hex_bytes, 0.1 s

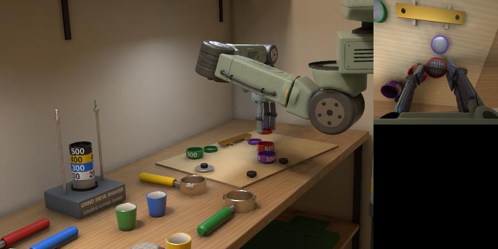R 249 430 1738, -1 100 1, 64 0 77, 49. Base. Camera 509, -1 23 97, 100 5 0

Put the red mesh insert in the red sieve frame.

79C767815800800800A77800800800
